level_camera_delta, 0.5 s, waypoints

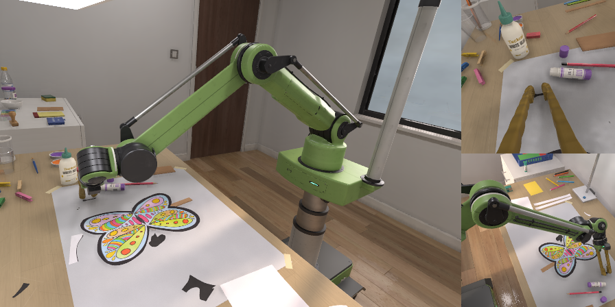R -424 486 776, -41 71 58, 82 0 58, 16. Camera 1263, 4 35 93, 99 -11 0

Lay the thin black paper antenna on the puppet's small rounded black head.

R501504499
